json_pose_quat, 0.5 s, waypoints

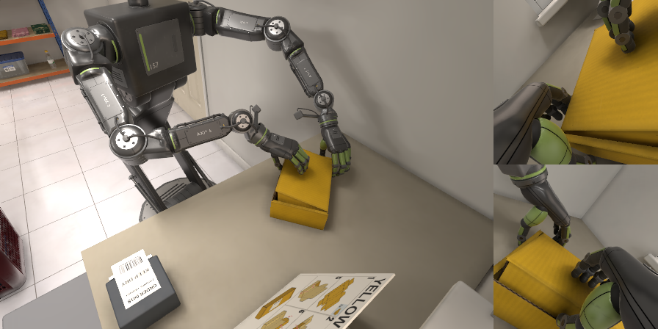R 607 33 901, 26 16 -95, 87 39 30, 55, tips 16 13 125, 21 83 126, 4 84 125, -13 82 122, -27 85 109. L 689 160 852, 13 -11 -98, -81 56 -17, 66, tips 15 -6 124, 22 -87 126, 4 -88 125, -13 -88 122, -27 -90 109. Base. Camera 872 -531 1460, -46 58 -67, 79 62 0
{"right": {"position": [0.607, 0.033, 0.901], "rotation": [0.066, 0.535, 0.831, 0.137], "gripper": 0.055, "thumb": [0.016, 0.013, 0.125], "index": [0.021, 0.083, 0.126], "middle": [0.004, 0.084, 0.125], "ring": [-0.013, 0.082, 0.122], "little": [-0.027, 0.085, 0.109]}, "left": {"position": [0.689, 0.160, 0.852], "rotation": [0.033, -0.461, 0.883, -0.081], "gripper": 0.066, "thumb": [0.015, -0.006, 0.124], "index": [0.022, -0.087, 0.126], "middle": [0.004, -0.088, 0.125], "ring": [-0.013, -0.088, 0.122], "little": [-0.027, -0.090, 0.109]}, "base": [0.000, 0.000, 0.000]}

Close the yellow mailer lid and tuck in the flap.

{"right": {"position": [0.599, 0.029, 0.884], "rotation": [0.013, 0.541, 0.839, 0.058], "gripper": 0.054, "thumb": [0.015, 0.013, 0.125], "index": [0.021, 0.082, 0.126], "middle": [0.004, 0.080, 0.126], "ring": [-0.013, 0.081, 0.122]}, "left": {"position": [0.688, 0.160, 0.851], "rotation": [0.033, -0.459, 0.884, -0.080], "index": [0.022, -0.086, 0.125]}}
